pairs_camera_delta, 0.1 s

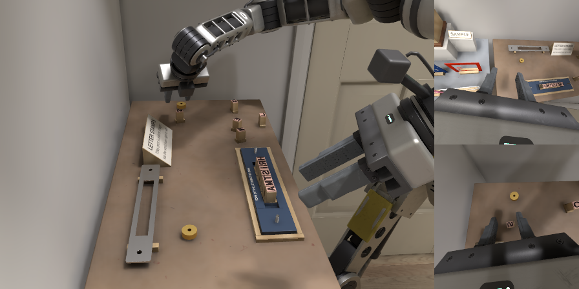R -99 -121 970, -22 38 90, 94 -15 30, 40. L 108 43 440, -75 48 46, 19 -50 84, 40. Base. Camera 468, 2 -86 -51

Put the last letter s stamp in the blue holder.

R: position x=-2 y=+1 z=+0 rotation rx=-1.8 ry=-8.5 rz=-6.1 | L: position x=+0 y=+0 z=+0 | base forward=+0 left=+0 turn_left=+0.0
